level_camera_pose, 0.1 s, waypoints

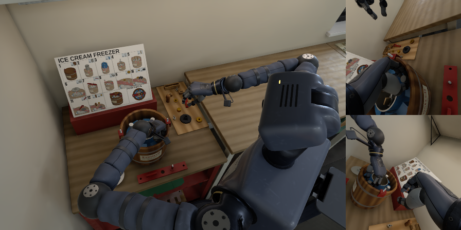R 112 760 679, -43 90 4, -90 -43 7, 6, tips 15 32 125, 15 62 126, 6 44 74, -10 40 66, -22 39 59. L -11 901 575, 1 100 2, -48 2 -88, 15, tips 15 -32 124, 24 -61 125, 6 -62 125, -10 -42 56, -22 -42 51. Base. Camera 1063, 5 78 62, 100 -6 0
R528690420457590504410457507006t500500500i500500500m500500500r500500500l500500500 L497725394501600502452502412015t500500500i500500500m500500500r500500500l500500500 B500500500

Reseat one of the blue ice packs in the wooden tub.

R528690420458591504410458508006i500501500 L497724395500600505459505409000t501486496i498508498m500508497r500499499
